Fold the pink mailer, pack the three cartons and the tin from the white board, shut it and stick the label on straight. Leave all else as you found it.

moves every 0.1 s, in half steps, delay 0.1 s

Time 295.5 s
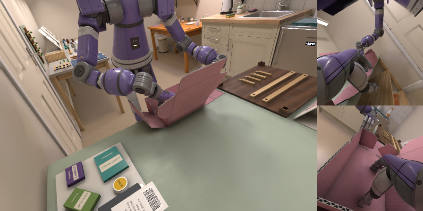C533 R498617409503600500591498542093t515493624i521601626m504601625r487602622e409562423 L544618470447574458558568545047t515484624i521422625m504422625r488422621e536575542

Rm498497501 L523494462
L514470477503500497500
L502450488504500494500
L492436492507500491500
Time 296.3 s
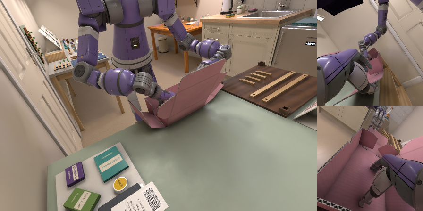C533 R498617409502600500591498542093t515493624i521601626m504601625r487602622e409562423 L546603461453581464564559549048t515485624i521422625m504422625r488422621e540572542

hold
hold
Rm498498502
Lt500498499
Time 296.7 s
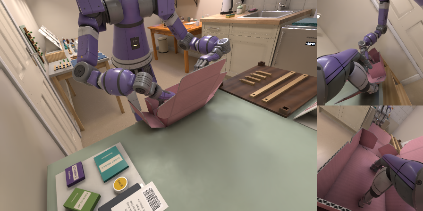C533 R498617409502600500591498542093t515493624i521601626m504601625r487602622e409562423 L544598460456583466566556551048t515485625i521422625m504422625r488422621e540572544

hold
L503500497
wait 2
Rt502503501
hold
L498498494501500497500t500499500i500504500m500504500r500504500
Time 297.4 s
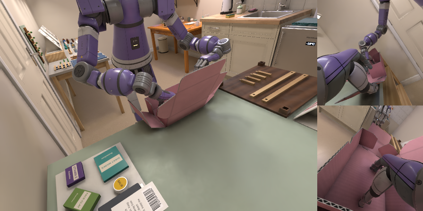C533 R498617409502600500591498542093t515493625i521601626m504601625r487602622e409562423 L544598460456583466565556551047t515484624i521422625m504422625r488422621e540572544

L489484483506500493500t499500500i500505500m500505500r500505500
L481472471510500487500t499500500m500505500
L479468465513502484500i500505500m500505500r500505500
L482470466513504484500t500499500i500504500m500505500r500505500
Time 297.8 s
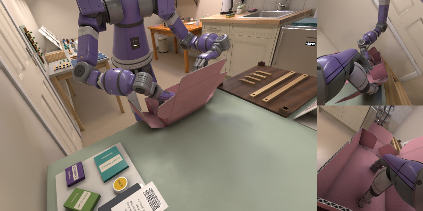C533 R498617409503600500591498542093t515493625i521601626m504601625r487602622e409562423 L542594457461587470569549553044t515486624i521427625m504427625r488427621e542571543

Rt502502500 L484474466511506485500i500505500m500505500
L484480466511508485500i500505500m500505500r500504500
Rm498499501 L485486469509510485500i500504500m500505500r500504500
L490490476506508489500i500505500m500505500r500504500
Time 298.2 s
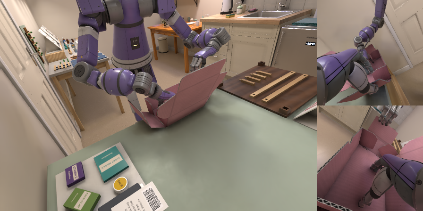C533 R498617409503600500591498542094t515492624i521601626m504601625r487602622e409562423 L538590450470593480577536553038t515486624i521433625m504434625r488433621e548569537

L492492482506506493500i500505500m500505500r500504500
L495496487505502496500i500505500m500505500r500504500
L498498490503500497500i500505500m500505500r500504500
L500500494501500497500i500505500m500505500r500504500
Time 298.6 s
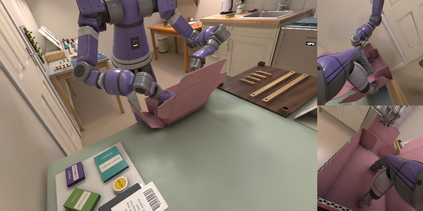C533 R498617409502600500591498542094t515492624i521601626m504601625r487602622e409562423 L537588448475596485580529552032t515486624i521439625m504440625r488438621e551568532

Rm498499502 L498498494501500497500i500505500m500505500r500504500
L498498494501500497500i500505500m500505500r500505500
Rt502503501 L500498494501500497500i500505500m500505500r500505500
L497498493501500497500i500505500m500504500r500505500
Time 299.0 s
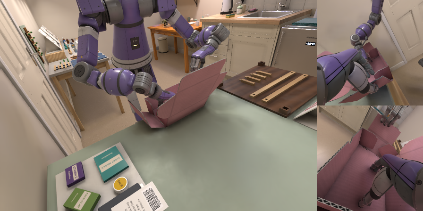C533 R498617409502600500591498542094t515492624i521601626m504601625r487602622e409562423 L537588447477596485581527552025t515486624i521445626m504446625r488443621e551568531

L492498490502500495500t500489499i500502499m500501499r500507500
L486496488506500493500t501479497i499507496m500502498
L480494482507500491500t502469493i499511494m501504497
L475494480508500488500t502471491i499512494m501506497
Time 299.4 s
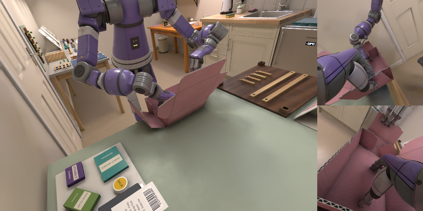C533 R498617409503600500591498542093t515492624i521601626m504601625r487602622e409562423 L535587445481597488582522553008t516473623i520452623m504449624r488450622e552567529

L472494479508500488500t502478492i499509496m500507497r500501500
L475496482508500488500t502480493i498515494m500508498r500502500
L481498486505500491500i499517493
L489500489502500495500t502478492i499518492m501509497r500502500
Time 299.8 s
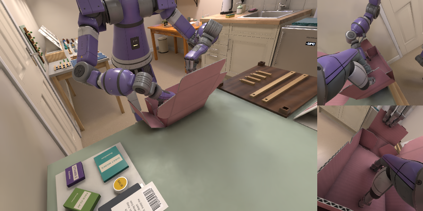C533 R498617409503600500591498542093t515493624i521601626m504601625r487602622e409562423 L530586442490599494583512554000t516466622i520454623m504453624r487452622e553567524

Lt502475490
hold
Rt502504501
Rm498500501 L498506496502500499500
L492512492505500496500
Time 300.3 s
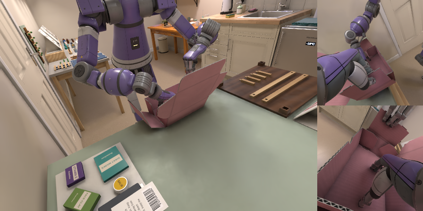C533 R498617409503600500591498542093t515493624i521601626m504601625r487602622e409562423 L528585441491599494584510554000t516467623i521456624m503455624r487453622e553567522

Rt502505502 L483520485509500490500
L475532482514500481500
Rt503506502 L473542481516500476500
Rt503505501 L479550485514500477500i497517491m502507496r501504498
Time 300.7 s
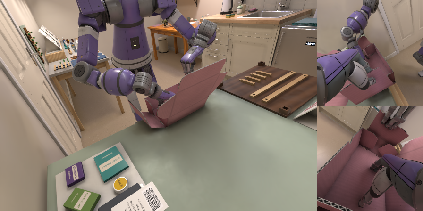C533 R498617409502600500591498542093t515493625i521601626m504601625r487602622e409562423 L526588439500600500584500554000t516468623i521455624m503455624r487453622e553567517

L486548488510502483500
L492532492506502493500i497520489m502505497
Rt503504501 L496518495
Lt503469489m501504498r500501499
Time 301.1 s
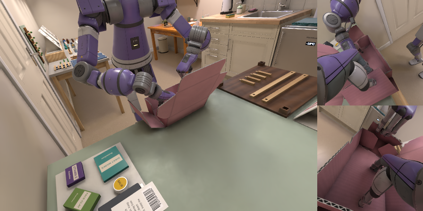C533 R498617409502600500591498542093t515493624i521601626m504601625r487602622e409562423 L524594438515598510583482554003t516472623i521453625m504456624r488454621e552568510

hold
hold
hold
hold
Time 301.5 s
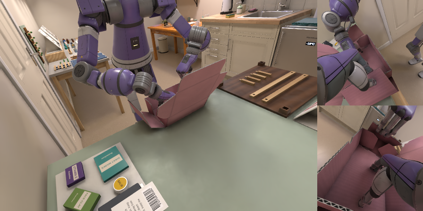C533 R498617409502600500591498542093t515493625i521601626m504601625r487602622e409562423 L524595438515598510582482554002t516472623i521453624m504456624r487454621e551568510

L498506496497500508500t502480494i499513494m500503498r500501500
Rm499499501 L502504499495500509500t500495499i500503499m500501500r500501500
L504502500495502509500t500501500i501500500m500499500r500499500
L506502500495502509500t500501500i501500500m500498500r500498500
Rt502504501 L507500501495500509500t500501500i500499500m500497500r500497500
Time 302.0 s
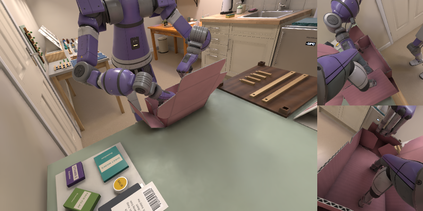C533 R498617409502600500591498542093t515493625i521601626m504601625r487602622e409562423 L524594438513599508583485554006t515474624i521452625m504456625r487453622e552568512

L511496506495500509500t500501499i500498499m500497500r500497500
L520490511494500511500t500504500i500490501m500490501r500490501
R496518500m498499502 L530488516493500514500t499509500i500481500m500476503r499481500
R496502502 L536490520491500515500t499515501i500477501m500475501r500477500
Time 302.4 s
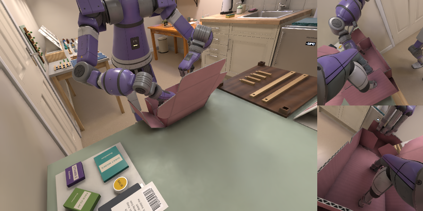C533 R498617409502600500591498542093t515493625i521601626m504602625r487602622e409562423 L526593439507600504584492554012t516477623i521449624m504451625r487449622e553567516

R496480502m498498502 L536490520491500515500t499515500i500483500m500483499
R498446501e492476480 L532482519493500514500t500511500m500492499r501490500
R499420498t499498500m501500499 L527466519494500511500t500502500
R497442499t498496499 L518442512t500496500m500498500e514486503
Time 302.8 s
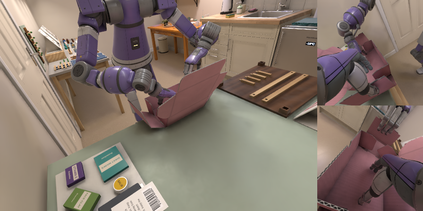C533 R498612410500600500591500542089t517497625i521601626m502600627r487602622e408560422 L533590443497600498584504554052t515493624i521426625m504427625r487426622e555565524

L509426507
R500500500 L503446503t500495500
Lt500496500
L500500500t500496500
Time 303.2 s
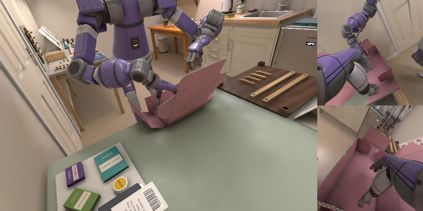C533 R497605409500600500591500542093t515493625i521601626m503601626r487602622e407558419 L535577445494600496584507554050t515490624i521425625m504425625r488424622e559562523

Lt500495500
Lt500495500
Lt500496500
L498502501
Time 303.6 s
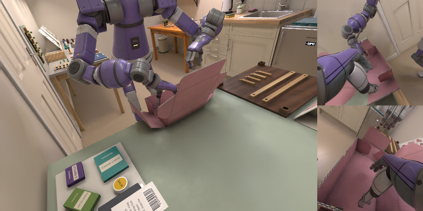C533 R497605409500600500591500542093t515493624i521601626m503601626r487602622e407558419 L535577445494600496584507554044t515484624i521425625m504425625r488424622e559562523

hold
hold
hold
R500458500t500505500i500495500m501495500r500495500 L540508512498498505500
R499420498t500511500i500489500m501490500r500489500 L579514524493496509500
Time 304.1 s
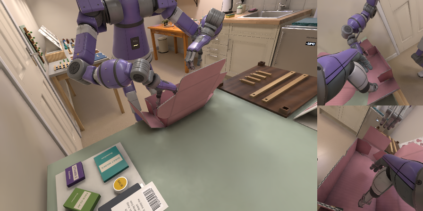C533 R498605409500600500591500542093t515493624i521601626m503601626r487602622e407558419 L535577445494600496584507554042t515482624i521425625m504425625r488424622e559562523

R498414494498498501500t500511500i500489500m500489500r500489500 L597518531491496515500
R495438489497496503500t500510500i500490500m500489500r500489500 L594522535488498518500
R489468479493496505500t500511500i500490500m500488500r500488500 L590526539483502527500e492504527
R485488469492496506500t500511500i500490500m500488500r500488500 L580534541480504530500e486510514
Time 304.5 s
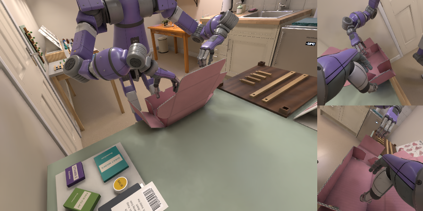C533 R497589408499600498590501543069t515505625i521588626m504589626r487590622e407552415 L552580451484598490581519555042t515482624i521425625m504425625r488424622e560559532

R484502467490494506500t500510500i500491500m500495500r500495500 L546554527482504529500
R484504467490492506500t500502500i500496500m500495500r500495500 L509572507485502521500
R484508466490492506500t500502500i500497500 L484590493488502518500
R484504466490494506500i500497499m500497499 L474588489491500515500
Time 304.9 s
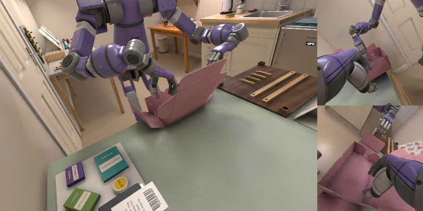C533 R494588402495600491588508546047t515516625i521577626m504579626r487579622e407549413 L562590456464591477576542549042t515482624i521425625m504425625r488424622e556563533

R484506466490494506500t500507499i500494499m500497499 L479560491496500510500
R484504467490494506500t500501500i500499500m500499500
R484506467490494506500i500502500m500501500
R485506469490494506500m500501500
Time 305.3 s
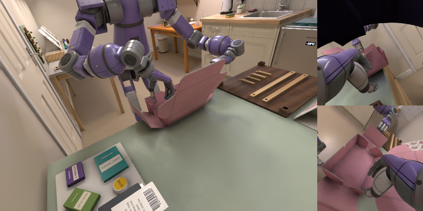C533 R490589394491598484586516549040t515519624i521573625m504575625r487577622e407547412 L558602454457586473572551547042t515482624i521425625m504425625r488424622e551568530

R490504480493496505500t500499500
R497500493
hold
hold
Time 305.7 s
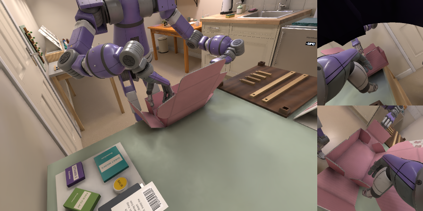C533 R488590389489597479584521551044t515517625i521576625m504576625r487577622e407546411 L558602454458587473573550547042t515482624i521425625m504425625r488424622e551568530

hold
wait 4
R500520500t500506500i500496500m500495500r500494500
R498542501
R497554499i500496500r500494500 L502500499
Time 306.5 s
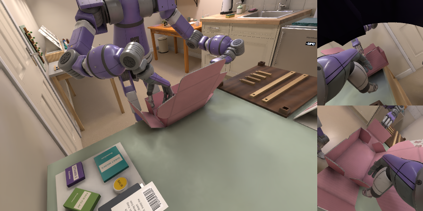C533 R488592390489597479584521551039t515520625i521574625m504574625r487574622e407546411 L558602454458587473573550547042t515482624i521425625m504425625r488424622e551567530

R499548498t500505500i500496500m500495500r500494500
R499540498t500505500i500496500r500494500
R499526498t500505500i500496500m500496500r500494500
R499514498t500505499i500496500m500495500r500494500
